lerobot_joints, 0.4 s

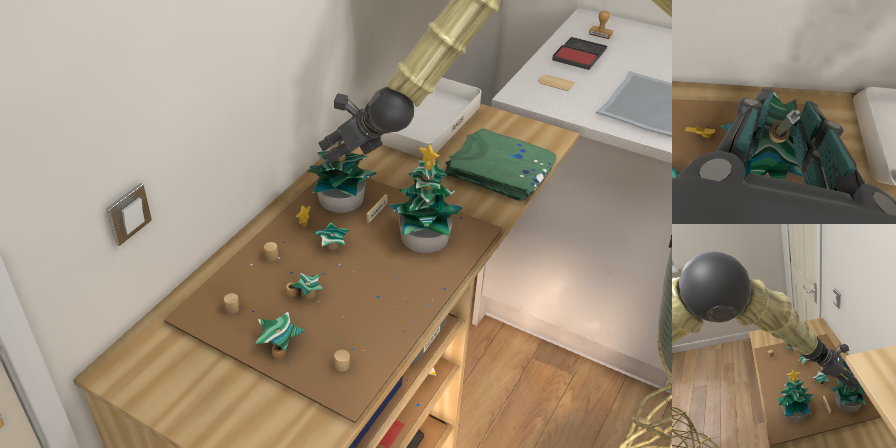R joints 120 12 28 98 56 42 122, 914 -134 153, 68 -18 -71, -25 -97 0, 37. Torso joints 805. Camera 98 1034 1151, 44 -62 -65, -83 -56 -3
{"j1.pos": 119.8, "j2.pos": 12.5, "j3.pos": 27.7, "j4.pos": 98.0, "j5.pos": 56.0, "j6.pos": 42.0, "j7.pos": 121.8, "grip.pos": 33, "t1.pos": 804.8}

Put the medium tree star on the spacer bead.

{"j1.pos": 121.4, "j2.pos": 12.8, "j3.pos": 28.1, "j4.pos": 100.4, "j5.pos": 56.3, "j6.pos": 43.1, "j7.pos": 122.3, "grip.pos": 33, "t1.pos": 804.8}
